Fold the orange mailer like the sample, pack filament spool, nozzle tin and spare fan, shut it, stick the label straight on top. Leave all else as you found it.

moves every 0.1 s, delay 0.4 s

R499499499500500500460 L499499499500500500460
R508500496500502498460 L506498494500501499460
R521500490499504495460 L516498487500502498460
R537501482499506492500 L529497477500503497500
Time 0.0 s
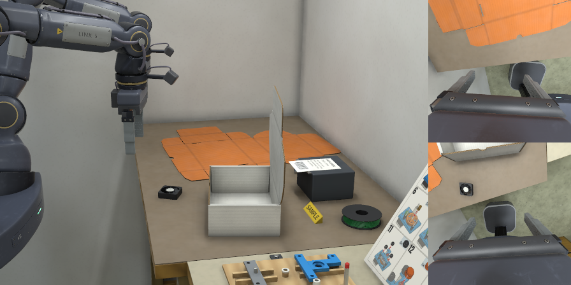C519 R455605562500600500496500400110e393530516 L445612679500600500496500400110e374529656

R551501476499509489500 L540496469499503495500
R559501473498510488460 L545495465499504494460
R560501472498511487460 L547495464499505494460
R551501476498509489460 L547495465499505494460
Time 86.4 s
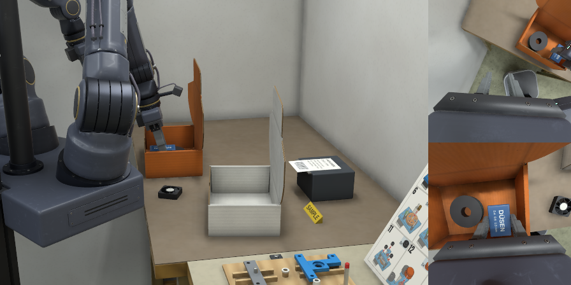C519 R464638640526597502510500400047e438514600 L411597683527595515551500414035e348497629

R500500499
hold
hold
hold
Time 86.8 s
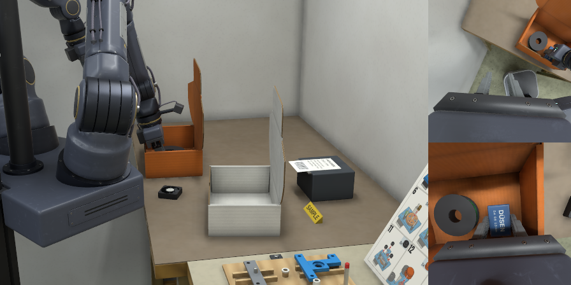C519 R465648639526597503510500400047e437520607 L411596682527595515551500414035e348497629

R499485499
R497470499
R495455498
R495446498500498500519
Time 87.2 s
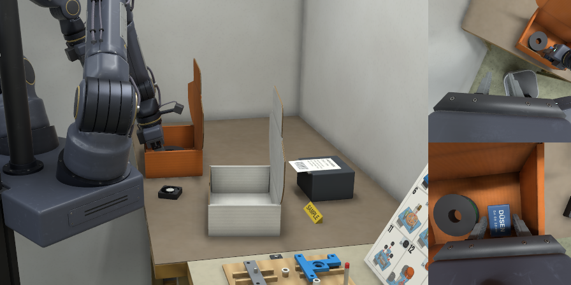C519 R465648640526597502510500400058e437521607 L411596682527595515551500414035e348497629

R498443499500490500500
R501445500500482500500
R502458501500480500500
R502471501500484500500
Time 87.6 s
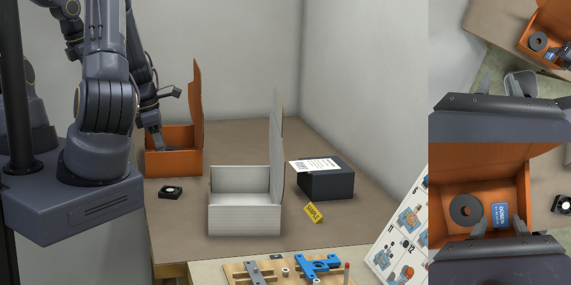C519 R463634640526597503510500401058e437513599 L411596682527595515551500414035e348497629

R502486500499491500500
R501495499
R500499499
hold
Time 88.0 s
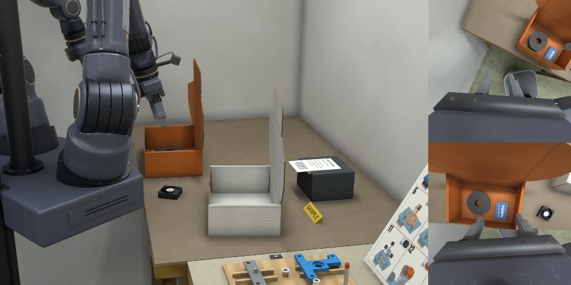C519 R463614640524597509533501406076e443501581 L411596682527595515551500414035e348497629

hold
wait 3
R499500498
hold
hold
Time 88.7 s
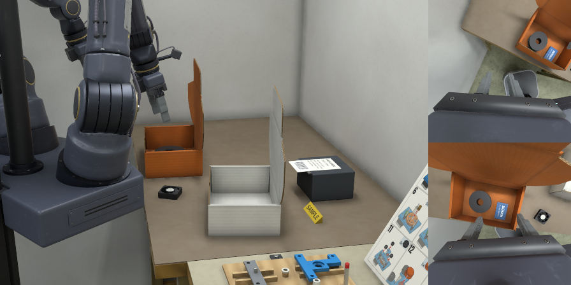C519 R464611640524597509538500407077e445500579 L411596682527595515551500414035e348497629

hold
B500501497
B498503488
B496506475
B494509462
B492511450
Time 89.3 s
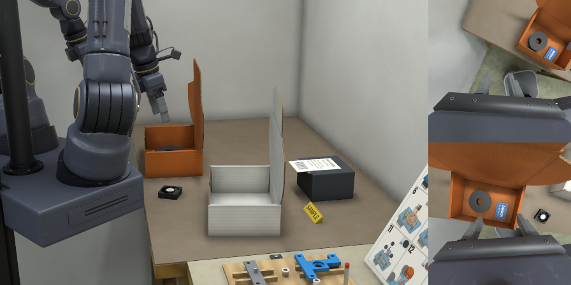C519 R463611640524597509538500407077e445500579 L411596682527595515551500414035e348497629

B491514439
B490516431
B489517426
B489517424
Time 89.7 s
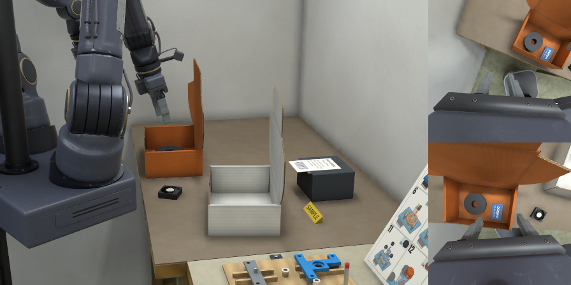C519 R466611635525597507530500405077e443500576 L417596681528595513543500410035e349497632

B489518423
B489517425
B489517428
B490515437
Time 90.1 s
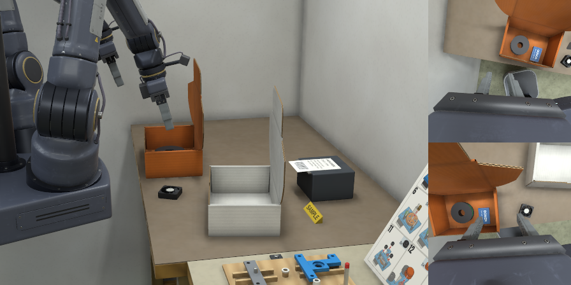C519 R470611621525597502509500400077e436500568 L432596676530595507524500403035e355497642

B492512446
B494510455
B495507467
B497504482
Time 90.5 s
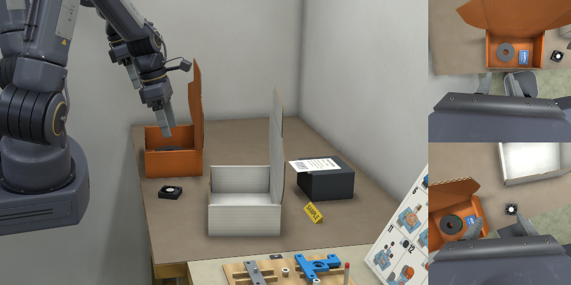C519 R471611605525597497488500401077e427500561 L446596668531595500502500400035e364497651

hold
hold
hold
hold
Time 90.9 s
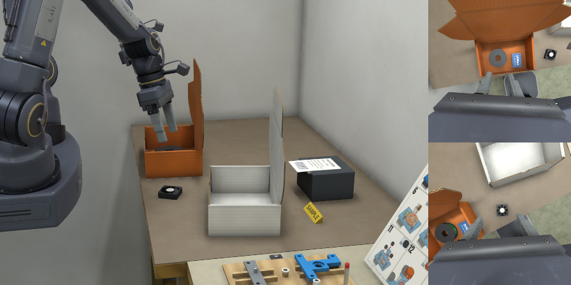C519 R471612597525597493476500403077e420500558 L453597662530595497490500400035e370497656

hold
R499500499 L499500499
R499505499e500506500 L499505499e500506500
R499513499e500514500 L499512499e500514500
R499520499e500520500 L499520499e500520500
R499524499e501522502 L499524499e502522502
